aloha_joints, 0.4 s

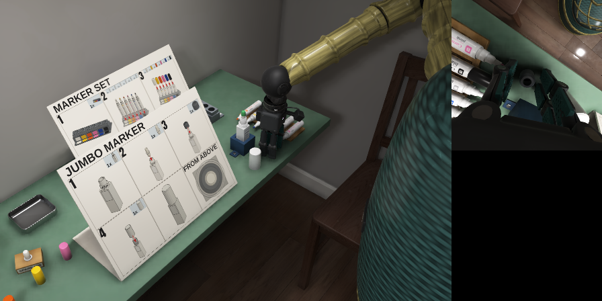R joints 130 86 23 127 -105 -67 47, 478 -470 22, 0 0 -100, 9 100 0, 44. Torso joints 692. Camera 250 576 933, 25 -71 -66, -94 -34 0
[2.271, 1.509, 0.409, 2.218, -1.830, -1.178, 0.825, 0.39, 0.692]

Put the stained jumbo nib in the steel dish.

[2.344, 1.571, 0.455, 2.249, -1.791, -1.303, 0.796, 0.39, 0.692]
